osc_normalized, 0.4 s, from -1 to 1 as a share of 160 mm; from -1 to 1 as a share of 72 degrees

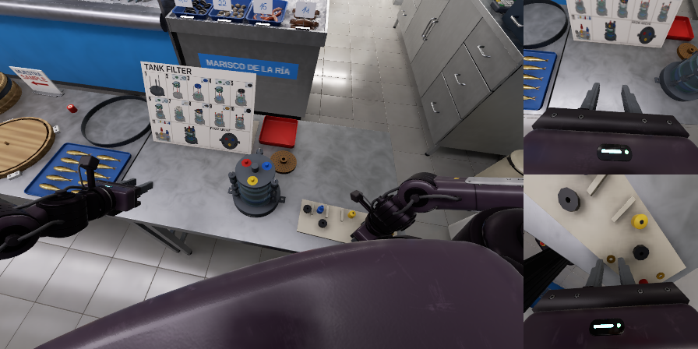R 208 -364 38, 0 0 -100, 34 -94 0, 27. L 496 216 187, 63 -33 -70, -47 -88 0, 40. Base. Head -17 58. Camera 119 -20 713, 50 -15 -85, -29 -96 0

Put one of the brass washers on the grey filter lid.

[-0.003, -0.004, -0.105, 0.000, 0.000, 0.000, 0.52, 0.002, -0.001, -0.001, 0.000, 0.000, 0.000, 0.27, 0.000, 0.000, 0.000, 0.000, 0.000]
